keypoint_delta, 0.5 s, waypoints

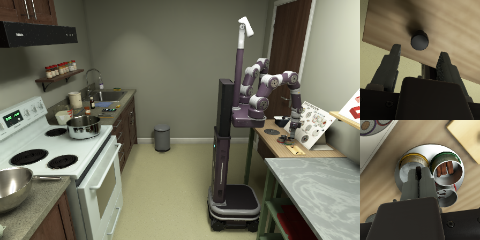R 896 747 1625, 1 100 0, -59 0 -81, 6. L 760 724 2051, 0 100 0, 25 0 -97, 54. Base. Camera 808, 0 35 94, 100 0 0

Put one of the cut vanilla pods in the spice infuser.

R500506513499500508501500496 L500500500 B500500500
